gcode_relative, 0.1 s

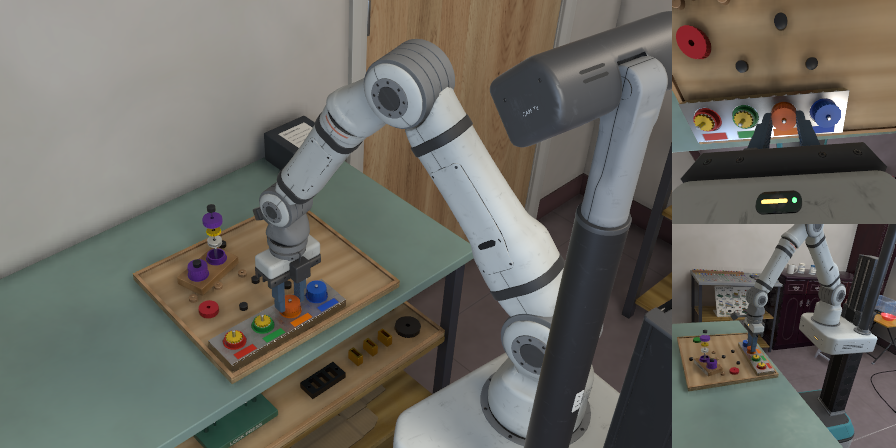R 517 154 56, 0 0 -100, 8 -100 0, 33. Base. Camera -476 750 1161, 64 -45 -63, -57 -82 0

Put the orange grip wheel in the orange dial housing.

G91 G1 X0.2 Y0.2 Z0.4 A0.0 B0.0 C0.0 S46.2
